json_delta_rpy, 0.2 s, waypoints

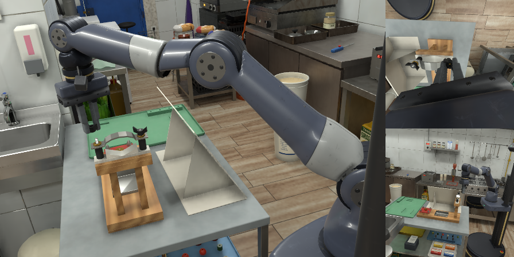R 546 390 1195, 0 0 -100, -8 100 0, 16. Base. Camera -288 563 1556, 79 -43 -43, -51 -86 -8

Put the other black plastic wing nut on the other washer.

{"arm": {"position": {"x": -0.1, "y": 0.1, "z": 0.0}, "grip": 0.09}, "base": {"forward": 1.6, "left": 16.5, "turn_left": -2.8}}
